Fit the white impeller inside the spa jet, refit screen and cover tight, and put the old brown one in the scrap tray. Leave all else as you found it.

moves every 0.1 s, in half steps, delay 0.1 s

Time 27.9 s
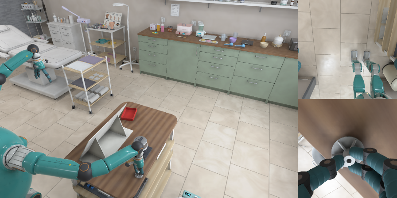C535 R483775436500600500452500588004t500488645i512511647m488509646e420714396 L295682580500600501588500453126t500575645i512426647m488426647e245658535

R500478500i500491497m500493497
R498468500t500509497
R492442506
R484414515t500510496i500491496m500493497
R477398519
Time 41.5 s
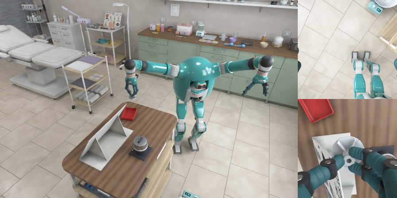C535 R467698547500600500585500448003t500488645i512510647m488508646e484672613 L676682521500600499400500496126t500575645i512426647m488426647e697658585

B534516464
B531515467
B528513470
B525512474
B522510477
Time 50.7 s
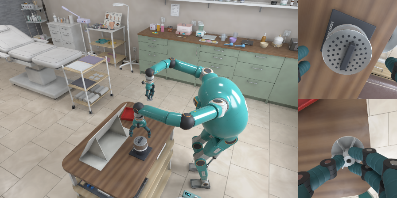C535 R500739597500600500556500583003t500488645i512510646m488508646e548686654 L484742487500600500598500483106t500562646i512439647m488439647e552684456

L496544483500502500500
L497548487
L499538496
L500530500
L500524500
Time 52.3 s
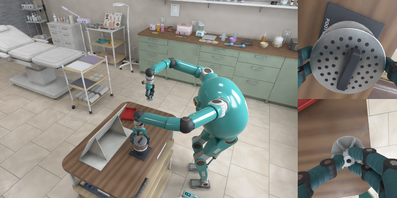C535 R500739597500600500556500583003t500488645i512510646m488508646e548686654 L483756484500600500598500482088t500554646i512449647m488449647e551690455

Lt500480500i500515500m500515500
Lt500479500i500515500
L500500500500474500500t500475498i500520499m500519499
L500500500500432500500
L500500500500402500500e500492502
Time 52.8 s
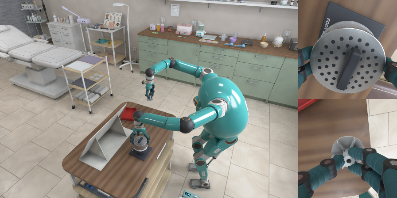C535 R500739597500600500556500583003t500488645i512510646m488508646e548686654 L483756484500600500599500489085t500553646i512450647m488450647e551690455

L500500500498392500500
L498500501498390500500
L498500501500392500500
L498500501500392500500
L498500501500392500500e497492503
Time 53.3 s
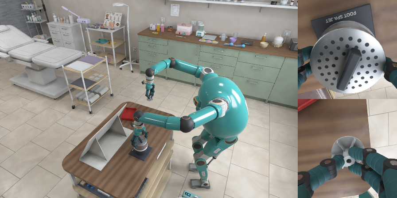C535 R501739597500600500556500583003t500488645i512510646m488508646e549685654 L484756484500600500565500576085t500553646i512450647m488451647e552689455

L496500499498392500500
L496500499498392500500
L496500499500392500500
L496500499500392500500e499490504
L496500499498392500500
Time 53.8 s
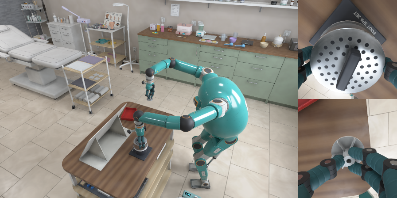C535 R501739597500600500556500583003t500488645i512510646m488508646e548685654 L484756485500600500469500595085t500553646i512450647m488450647e552688455

L496500499498392500500
L497500497498392500500
Ri500489495 L497500497498392500500
L497500497498392500500
L497500497498392500500e499492504
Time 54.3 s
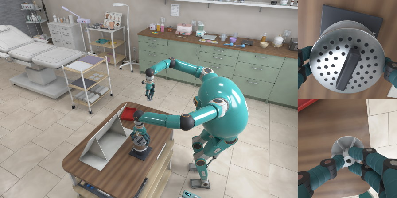C535 R500739597500600500556500583003t500488645i512510646m488508646e549685654 L483755485500600501403500523085t500552646i512449647m488450647e552686456

L499500496499392498500
L499500496499392498500
L499500498499392498500e499492506
L499500498500392498500
L499500498500392498500
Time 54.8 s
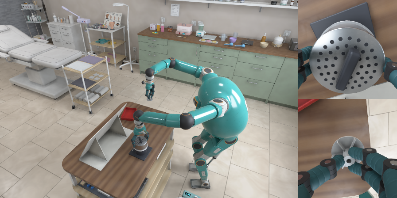C535 R500739597500600500556500583003t500488645i512510646m488508646e549685654 L483755485500600500423499437085t500552646i512449647m488450647e551684457

L500500498500392498500
L500500498500392500500e499488504
L500500498500392500500
L500500498500392498500
L500500500500392498500
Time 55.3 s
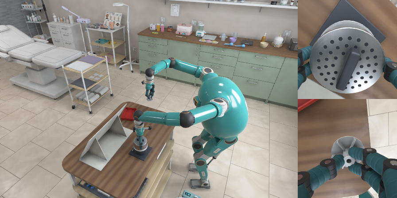C535 R500739597500600500556500583003t500488645i512510646m488508646e549685654 L483755485499600500524500403085t500552646i512449647m488450647e551682458

L500500500500418500500
L500500500500462500500
L500500500500490500500
hold
hold
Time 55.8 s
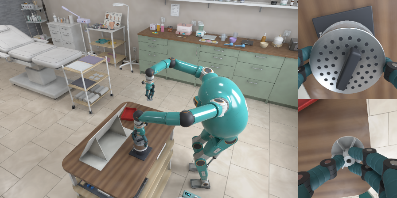C535 R500739597500600500556500583003t500488645i512510646m488508646e549685654 L483755484500600500574500432085t500552646i512449647m488450647e551681458

L500500500500498500500t500488500i500511500m500510500
L500500500500496500500t500501500i500500501m500500501
Lt500501500i500498500m500498500
L500500500500504500500t500502500i500497500m500497500
L500500500500520500500t500503500i500497500m500497500
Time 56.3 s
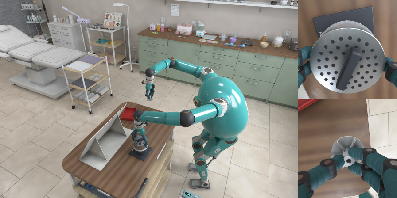C535 R500739597500600500556500583003t500488645i512510646m488508646e549685654 L483755484500600500575500433089t500555645i512448647m488448647e551681458

L500500500500538500500t500507500i500493500m500493500
L500500500500566500500i500494500
L500500500500590500500t500504500e500504498
L500502500500598500500t500501500
L500500500502600500500
